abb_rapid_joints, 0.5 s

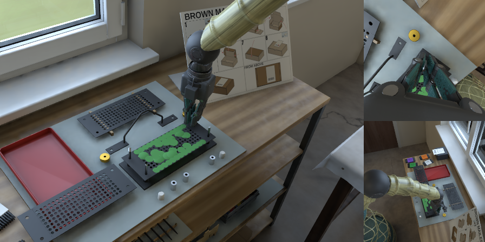R joints 147 18 -1 111 -24 -36 91, 682 -350 67, 0 0 -100, -99 -13 0, 8. Torso joints 526. Base. Camera 283 406 798, 37 -65 -66, -82 -57 9
MoveAbsJ [146.7,17.9,-1.5,111.2,-23.7,-36.4,90.9], vmax, fine, tool0;
g_MoveTo 8.3;
Set_torso [525.8];
Set_base [0.0,0.0,0.0];

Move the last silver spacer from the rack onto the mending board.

MoveAbsJ [151.5,17.6,-1.3,110.9,-22.3,-41.5,90.0], vmax, fine, tool0;
g_MoveTo 6.0;
